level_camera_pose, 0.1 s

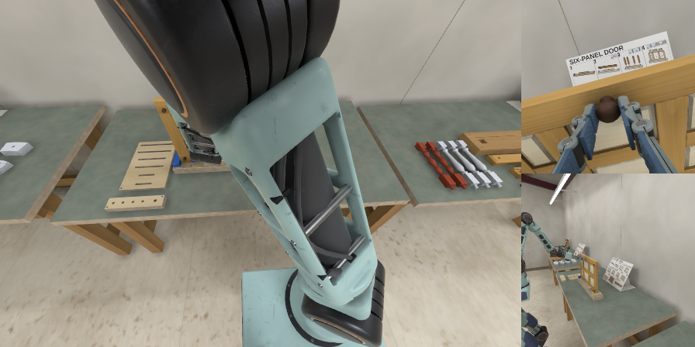R -134 405 579, -7 31 95, 100 0 7, 29. Base. Camera 729, 0 79 61, 100 0 0
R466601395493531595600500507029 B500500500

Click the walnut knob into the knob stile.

R466601394493530595600500507046
